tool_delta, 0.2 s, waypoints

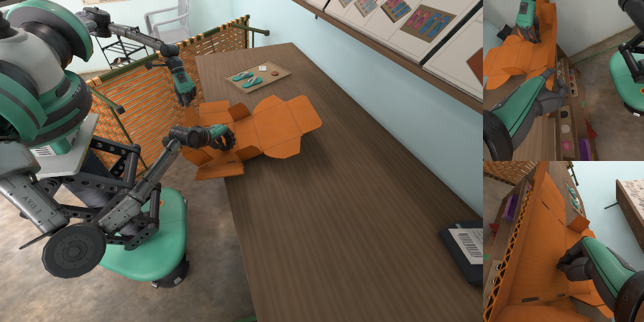R -85 551 552, 41 91 6, 20 -16 97, 0, tips 12 48 121, 21 45 123, 3 50 125, -12 51 122, -28 53 109. L -276 550 837, -5 100 7, -53 -8 84, 0, tips 39 -84 86, 27 -143 97, 5 -40 64, -10 -37 59, -21 -38 54. Base. Camera 1369, -3 75 66, 100 4 0

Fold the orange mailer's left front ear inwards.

R505496513502501500500t509530480i499484490m502490494r500500500l501500500 L486489488500500505500t501500500i499500500m500500500r500500500l501500501 B500500500
